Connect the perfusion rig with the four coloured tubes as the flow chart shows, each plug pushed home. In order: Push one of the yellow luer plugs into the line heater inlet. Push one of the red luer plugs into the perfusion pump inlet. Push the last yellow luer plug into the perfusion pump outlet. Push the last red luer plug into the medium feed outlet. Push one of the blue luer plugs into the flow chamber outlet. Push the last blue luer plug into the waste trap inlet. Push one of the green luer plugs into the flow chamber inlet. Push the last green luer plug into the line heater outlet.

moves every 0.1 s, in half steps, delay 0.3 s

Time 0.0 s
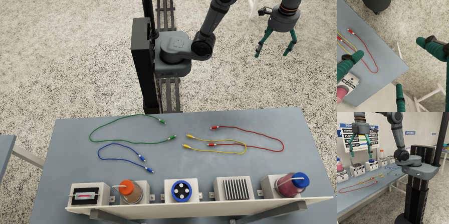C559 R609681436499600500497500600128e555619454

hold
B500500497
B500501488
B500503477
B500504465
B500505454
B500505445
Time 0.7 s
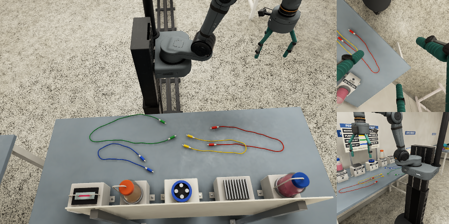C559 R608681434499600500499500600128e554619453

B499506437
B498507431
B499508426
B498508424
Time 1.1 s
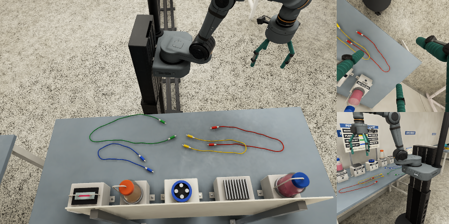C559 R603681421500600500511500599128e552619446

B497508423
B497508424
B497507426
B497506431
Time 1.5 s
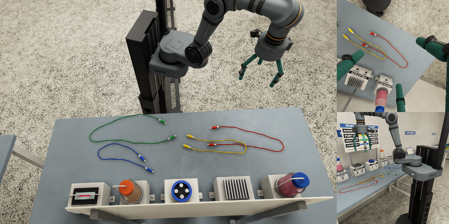C559 R587681397500600501536500593128e544619436

B496505438
B497505446
B498504454
B497503465
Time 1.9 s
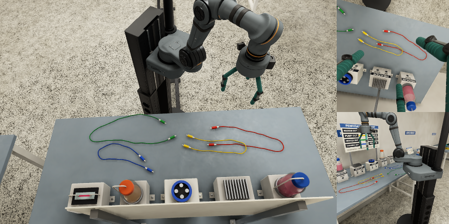C559 R567681380500600501555500583128e534619427

B498502477
B499501489
hold
hold
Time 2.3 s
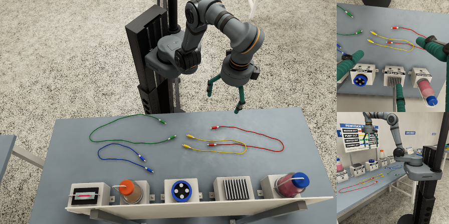C559 R555681373500600501565500576128e526619422

hold
hold
hold
R495520491504502507460
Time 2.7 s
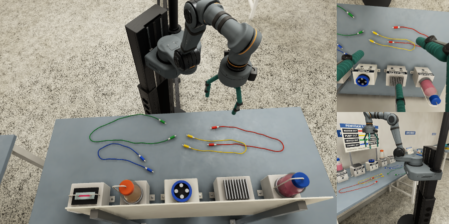C559 R553681372500600500566500575128e525619422

R490546483508504514460
R484574470511504522460
R477592462513506529460
R474598462514506531460
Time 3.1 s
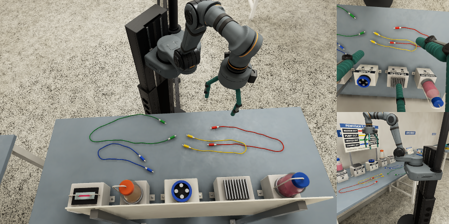C559 R552684371496600503567501574125e526619421

R475600466511506530460
R474600469510506529460
R473598472508506528460
R469600472507504526460
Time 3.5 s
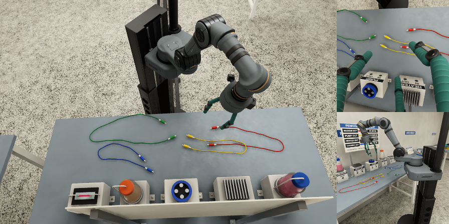C559 R547704363476596514569507572092e535626406

R470598474506504525460
R469598476504504526462
R469600479503502524500
R468602482502502522500
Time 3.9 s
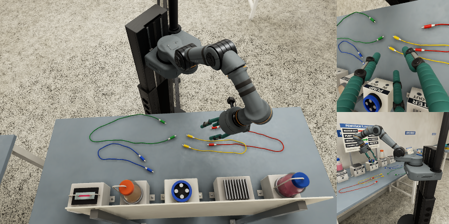C559 R541726358456587522570517570056e544640391

R466600483499502522500
R467592487497500518500
R471580494498500513500
R478560502498500508500
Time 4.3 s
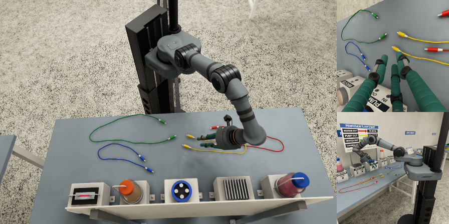C559 R533748353441577526567528569022e550660380

R483538506
R490518503
hold
R502500499
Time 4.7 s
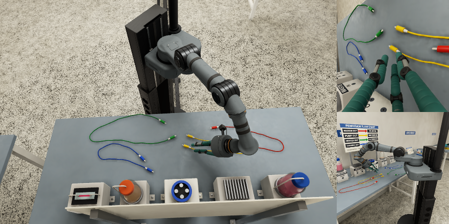C559 R528762353434571526565535568023e552676375

hold
hold
hold
R485512509
R472524519
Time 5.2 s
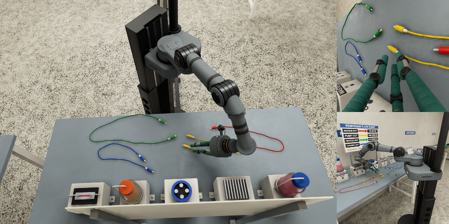C559 R527765353434571525564535568023e552676375

R470530520
R480530517500500500500
R489526509
R497520502
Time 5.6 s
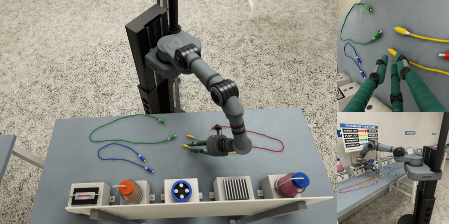C559 R523768356434571525564535568023e551675375

R500514500
R499508498
R499508498500500500500
hold
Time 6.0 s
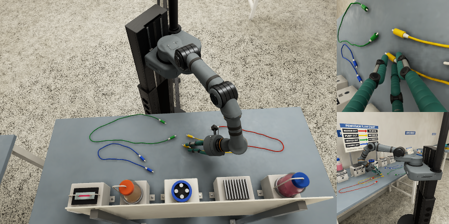C559 R521773358434571526564535568023e550677374

hold
R499508498500500500490
R499508498500500500490
R499508498500500500490
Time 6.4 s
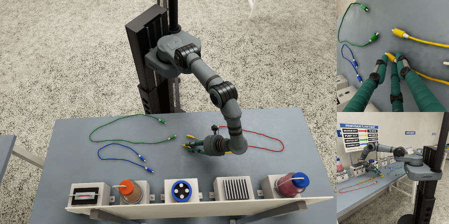C559 R521773358434571526564535568023e550678374

R497506495499500498482
hold
hold
hold
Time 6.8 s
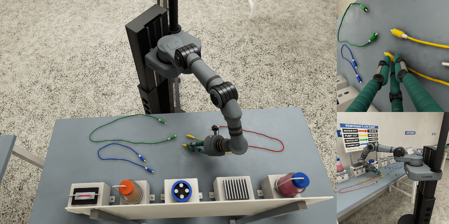C559 R521774358434570526564535568012e550679374

hold
hold
hold
hold
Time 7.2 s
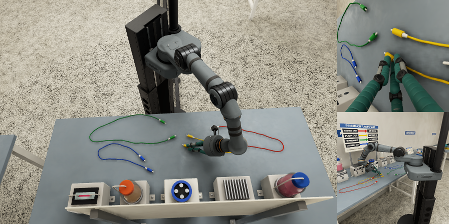C559 R521774357434571526565535568010e550678374

hold
R502488499500496500500
R504474500501494502500
R515468498501484502500
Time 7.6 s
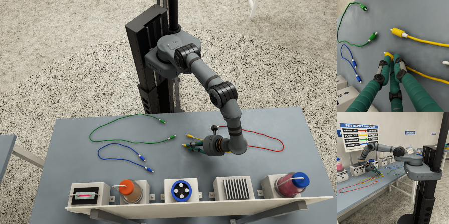C559 R521774357434571526565535568010e550678374

R525472494502474503500
R531478493500468504500
R533484492501464506500
R534490491503462505500
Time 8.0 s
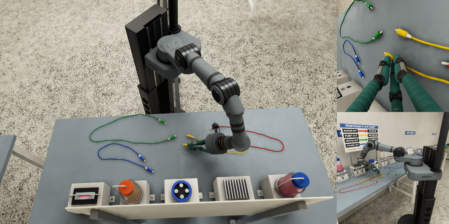C559 R523769357432571520558535573010e552674376

R534492491503464505500
R532490490502464503500
R532490490502464503500
R534490491503464505500
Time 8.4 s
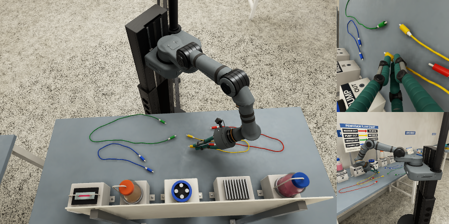C559 R530765355426568502535535587010e560670382

R534490491504464507500
R536490490503462505500
R533490489505464504500
R532490490505464504500
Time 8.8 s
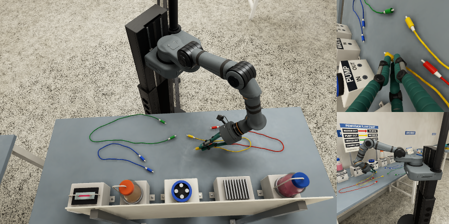C559 R537763353426565483508534594010e567667389

R533492489505464504500
R535494488505464504500
R535494488505464504500
R535496488505464504500
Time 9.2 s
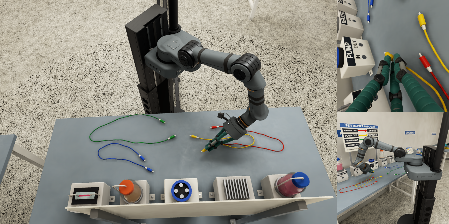C559 R544761351432564465481531593010e572663395

R535498488505464504500
R535500488506464506500
R535502488506464506500
R536504490507462503500
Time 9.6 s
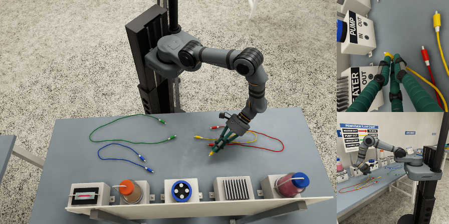C559 R552760348442563449455526585010e575660400

R534504491507464503500
R535506493508464505500
R538506493508464505500
R538506493508464505500
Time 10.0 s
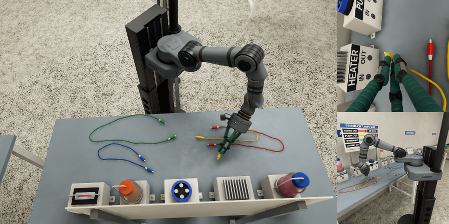C559 R560761346455564438432521570010e576658403

R537506492508464505500
R530508489507466503500
R527508483507470503500
R520508476504480502500
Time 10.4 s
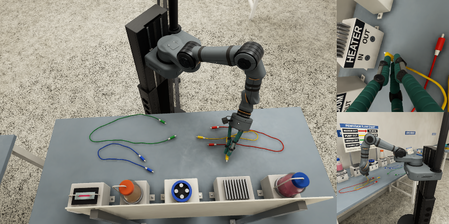C559 R568762344471567431414514550010e575657404

R514506473501488502500
R506504480500494500500
R502500487
hold
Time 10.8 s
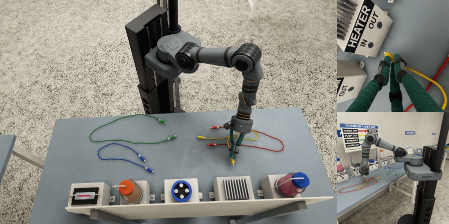C559 R574764340482569429406510533010e572656402

hold
hold
R503500477
R506500456
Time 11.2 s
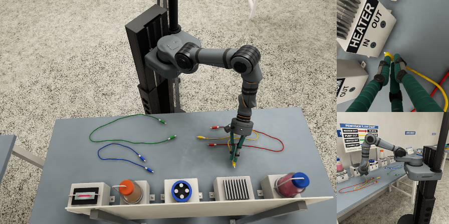C559 R574764338484569429406510532010e571657400

R504502453
R503500463
R499498475
R500498484
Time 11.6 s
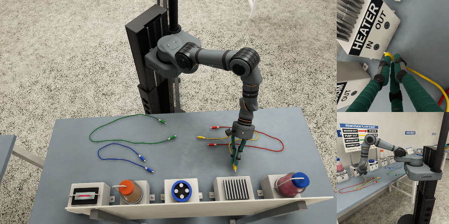C559 R575764332483569429406510532010e570658398

hold
R501500497
hold
hold
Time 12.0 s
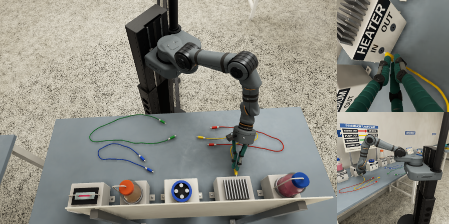C559 R575764327484569429406510532010e568659395

R501500495
R500500488
R499500487
R500500488
R500500488
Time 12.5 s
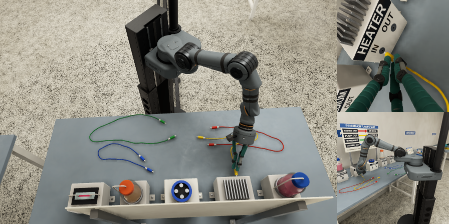C559 R575764326484569429406510532010e568660394

R500500488498500501500
R499498487496500500500
R500498484
R498498485
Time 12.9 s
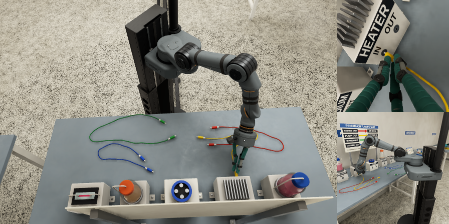C559 R575764323484569429406510532010e567660393

hold
hold
R498498478495500499500
R496498467
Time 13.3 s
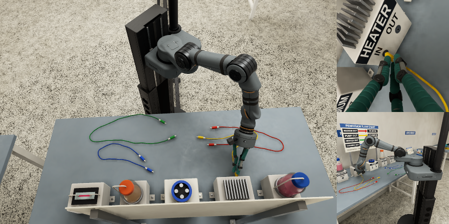C559 R575764322483568429406510532010e567661392

R496496467
hold
R499498482
R499498491497500499500
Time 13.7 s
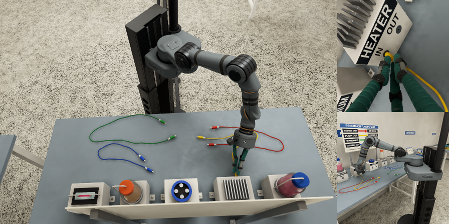C559 R575764322484568428406510531010e567662392

R501498497500500500500
R500498504500502500500
R500500504500502500500
hold
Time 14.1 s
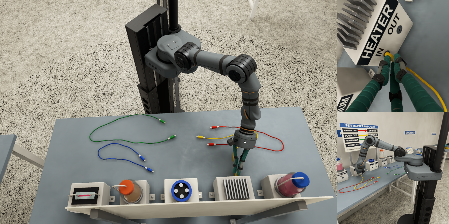C559 R575764321484569429406510531010e566661392

hold
R500500504500500500512
hold
hold
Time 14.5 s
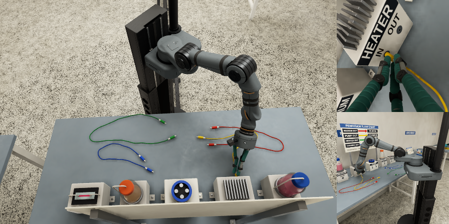C559 R575764321484569429406510532010e567661392

hold
R500498500
R500488504500502500500
R503478512500506500500
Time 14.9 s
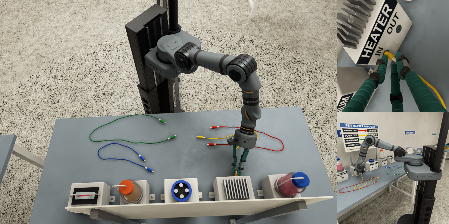C559 R575764322484569429406510532022e567661392

R502474522496514498500
R500478531495524496500
R496490533495532496500
R493502530493538497500
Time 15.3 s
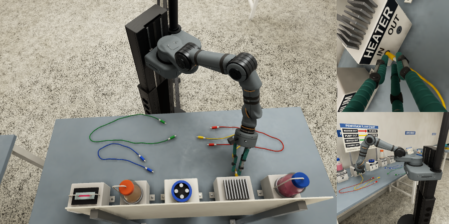C559 R575762322483569429406510533022e567659394

R489506528492538495500
R489506528492538495500
R489502528492538495500
R490500530492538495500
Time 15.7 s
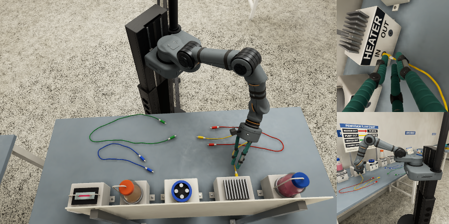C559 R575759330469567432417515553022e573660399

R493500530494538494500
R493500530494536494500
R490500530494536494500
R488500531494538494500
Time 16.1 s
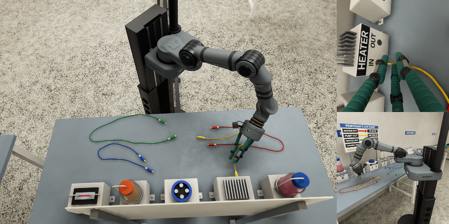C559 R572760335455565438433521571022e578665401

R488502531496538493500
R489504528496536493500
R489504528496536493500
R487504529498538492500
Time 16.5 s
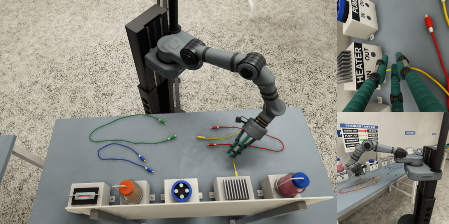C559 R571759342442564450457527586022e581670402

R489502528498538492500
R492502529496538493500
R493502527497536495500
R493500527497536495500
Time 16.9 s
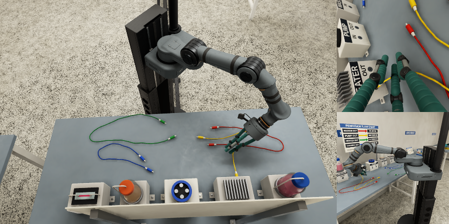C559 R568760349433567468488532594022e581674400

R491506527498534497500
R486512523498530497500
R483520518499522498500
R484522512499512498500
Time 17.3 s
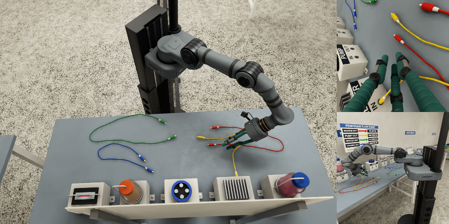C559 R566760355430570486516534593022e580678398

R490514506
R497504502500502500500
hold
R499500498
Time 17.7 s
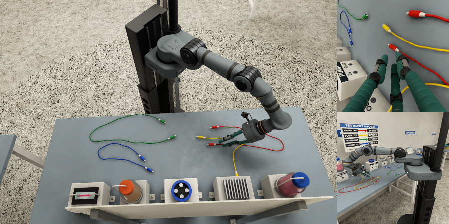C559 R563764359429571497532535588022e578681395

hold
hold
R481512504
R465524507
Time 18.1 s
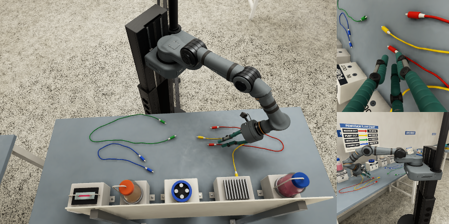C559 R563765360429571498533535588022e578681395

R462530507
R473528505
R486526504
R497522502
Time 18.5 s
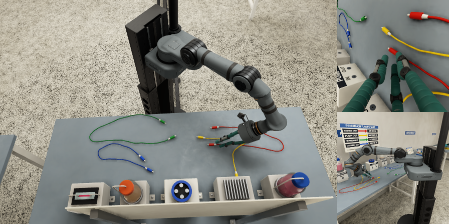C559 R559767360429571498533535588022e577679394

R502514499
R502508499
hold
hold
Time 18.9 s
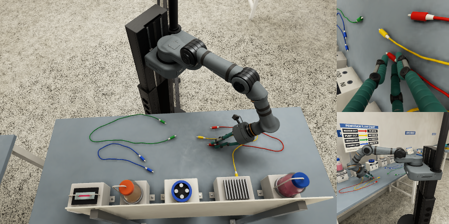C559 R555773361429571498533535588022e576681393

R502508499500500500490
R502508499500500500490
R502508499499500498490
R501506497499500498481
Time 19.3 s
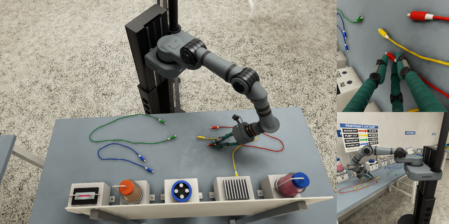C559 R555773361429570498533535588022e576682393

hold
hold
R500502496500498500500
hold
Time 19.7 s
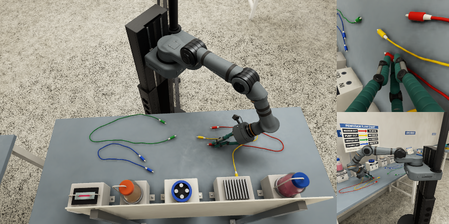C559 R555774362429571498533535587011e576682393

hold
hold
hold
hold
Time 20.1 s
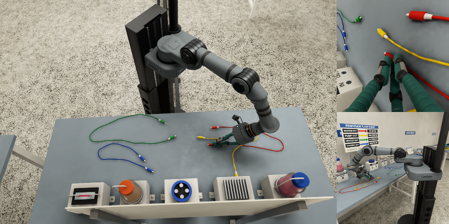C559 R555774361429571498533535588010e576682393

R498488497500498500500
R495474496501494502500
R486468492501486506500
R480468486503476510500
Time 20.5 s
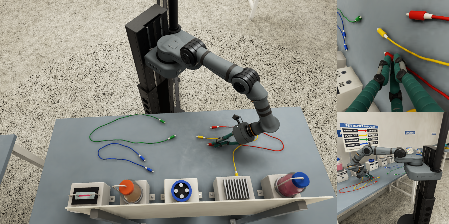C559 R555774361429571498532535588010e576682393

R474476481505470511500
R471484475504468514500
R468488475504468514500
R471488475506468513500
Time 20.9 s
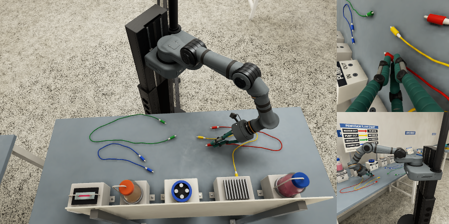C559 R552767359427568489519535592010e576675394

R469486476507466515500
R471486475507466515500
R474488476507468512500
R474488476507468512500
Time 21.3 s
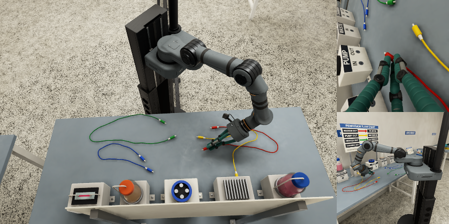C559 R545764353425561473492532595010e576671395

R471488475508468514500
R471490475510468513500
R472492473509468511500
R472496473511468510500
